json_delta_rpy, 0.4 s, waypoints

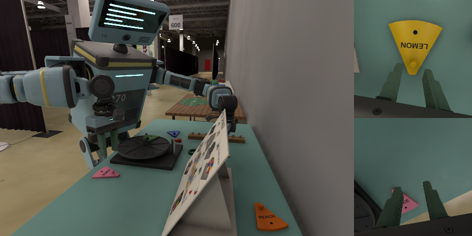R 392 -307 167, 0 0 -100, 9 -100 0, 32. L 589 184 59, 0 0 -100, -21 98 0, 32. Base. Camera 915 -635 433, -58 77 -27, 80 60 0

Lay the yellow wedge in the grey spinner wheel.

{"right": {"position": {"x": 0.4, "y": 0.2, "z": 0.3}, "rotation": {"roll": -0.2, "pitch": -0.1, "yaw": 0.0}}, "left": {"position": {"x": 0.1, "y": -0.3, "z": -35.6}, "rotation": {"roll": 0.0, "pitch": 0.0, "yaw": -0.5}}}
